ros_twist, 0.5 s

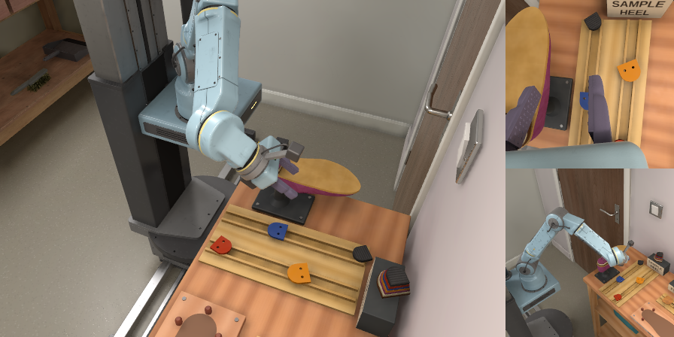R 485 -402 1019, 69 21 -69, 28 -96 0, 55. Base. Camera 630 -936 1635, -27 65 -71, 92 39 1

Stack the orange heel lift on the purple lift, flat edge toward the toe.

twist: {linear: {x: 0.102, y: -0.125, z: -0.170}, angular: {x: 0.07, y: -0.16, z: 0.34}}
gripper: {position: 0.055}
cmd_vel: {linear: {x: 0.000, y: 0.000}, angular: {z: 0.000}}
